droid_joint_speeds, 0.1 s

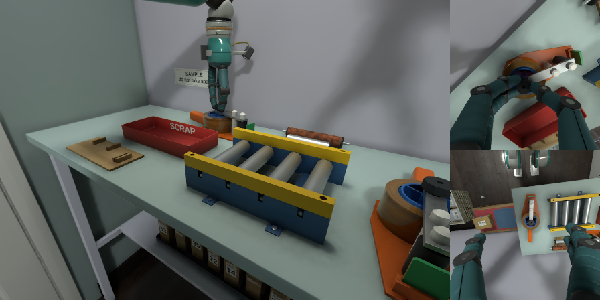R joints 132 51 -69 109 113 -98 0, 407 -33 268, 0 0 -100, 0 100 0, 126, tips 0 -75 146, 12 74 147, -12 74 147. L joints 87 76 -56 80 -92 88 -104, 579 389 68, 0 -1 -100, -63 -78 1, 15, tips 0 16 145, 12 -15 146, -12 -16 146. Torso joints 360. Base. Camera 165 56 190, 72 55 -42, 61 -79 0

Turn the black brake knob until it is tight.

[0.00, 0.00, 0.00, 0.00, 0.00, 0.00, 0.00, 0.00, 0.000, 0.000, 0.000, 0.000, 0.000, 0.000, 0.000, 0.000, 0.000, 0.01, -0.01, -0.01, 0.00, -0.03, 0.03, -2.22, 1.00, 0.000, 0.000, 0.000, 0.000, 0.000, 0.000, 0.000, 0.000, 0.000, 0.000, 0.000, 0.000, 0.00]
